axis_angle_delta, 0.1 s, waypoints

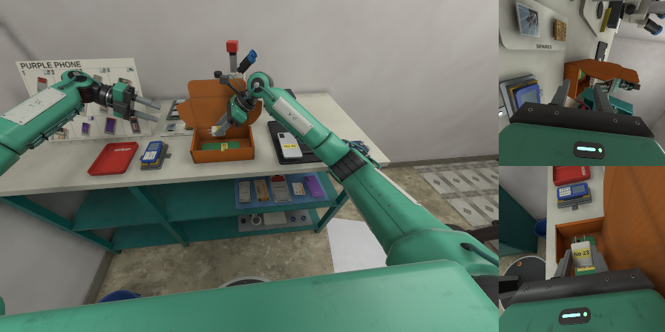R 650 51 105, -1 71 -71, 100 1 0, 37. L 718 276 143, 3 -87 -49, -3 -49 87, 47. Base. Camera 135 -7 465, 67 -7 -74, -10 -99 0

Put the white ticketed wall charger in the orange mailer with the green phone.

right position: 0.0 0.0 0.1; rotation: 0.18 0.26 -0.95 0.5; gripper: 2.7
left position: 0.3 0.6 -1.8; rotation: 0.83 -0.19 -0.52 6.3
base: 0.0 0.1 -0.1
